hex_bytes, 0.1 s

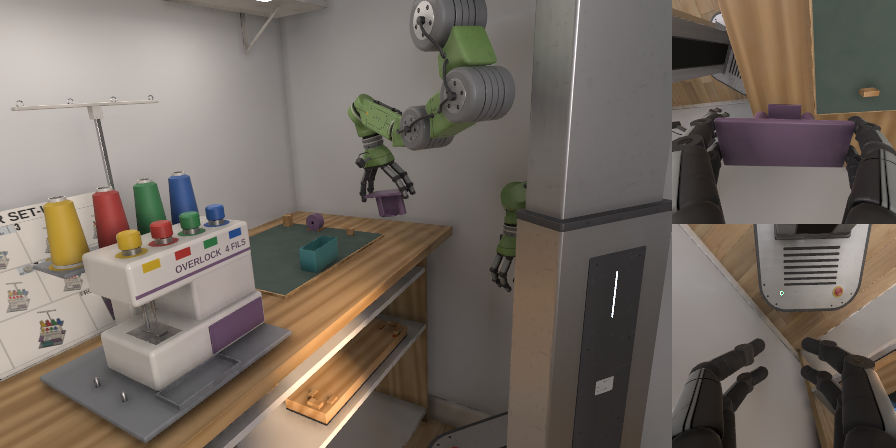R 474 550 1183, 0 100 0, -94 0 -33, 40, tips 18 -28 146, 18 28 147, -18 28 147, -18 -28 147. L 133 287 1281, 22 98 -2, -71 17 68, 126, tips 19 78 144, 18 -76 144, -18 -76 145, -18 78 144. Base. Camera 1236, -2 27 96, 100 7 0

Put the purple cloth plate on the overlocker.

8048007FE800800800AEE8008008008008008008008008008008008008047FB7FD80080080006A80080080080080080080080080080080080078888882F
